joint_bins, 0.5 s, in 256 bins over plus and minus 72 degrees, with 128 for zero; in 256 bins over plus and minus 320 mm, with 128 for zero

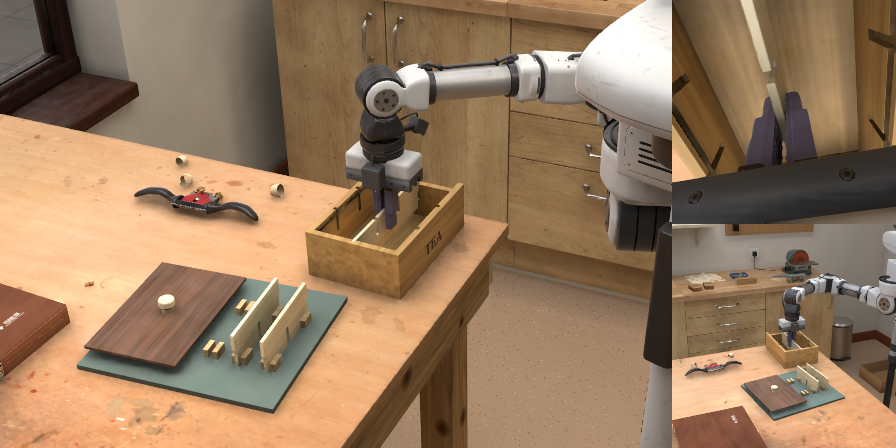R joints 56 91 -85 113 93 -94 -47, 695 2 61, 0 0 -100, -97 -25 0, 5. Torso joints 668. Base. Camera -347 1106 992, 62 -59 -52, -72 -70 -6

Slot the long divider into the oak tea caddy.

128 126 126 128 125 129 128 0 128 128 128 128
